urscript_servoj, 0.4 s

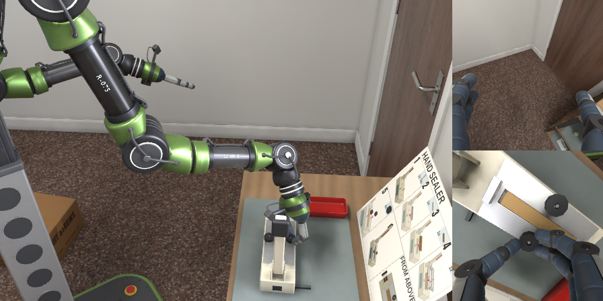R joints 16 9 67 -41 -70 -93, 486 -404 88, -1 1 -100, 1 100 1, 17, tips 0 -17 144, 12 18 146, -12 16 146. L joints -2 -29 122 39 -38 70, 471 205 301, 78 26 -57, 31 -95 0, 126, tips 0 75 145, 12 -74 147, -12 -74 147. Torso joints 813. Base. Camera -89 -1039 1010, 41 69 -60, 84 -54 -3
servoj([0.2763, 0.1640, 1.1665, -0.7079, -1.2172, -1.6275]) # right
rq_move(221) # right
set_thumb([0.000, -0.017, 0.144]) # right
set_index([0.012, 0.018, 0.146]) # right
set_middle([-0.012, 0.016, 0.146]) # right
servoj([-0.0270, -0.5122, 2.1343, 0.6842, -0.6693, 1.2136]) # left
rq_move(0) # left
set_thumb([0.000, 0.075, 0.145]) # left
set_index([0.012, -0.074, 0.147]) # left
set_middle([-0.012, -0.074, 0.147]) # left
set_torso([0.813])
set_base([0.000, 0.000, 0.0000])

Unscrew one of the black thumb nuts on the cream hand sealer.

servoj([0.3828, 0.0242, 1.3349, -0.2648, -0.6944, -2.7335]) # right
rq_move(252) # right
set_thumb([0.000, -0.007, 0.141]) # right
set_index([0.012, 0.012, 0.144]) # right
set_middle([-0.012, 0.010, 0.144]) # right
servoj([-0.0271, -0.5133, 2.1350, 0.6843, -0.6686, 1.2129]) # left
set_base([0.000, 0.000, -0.0003])
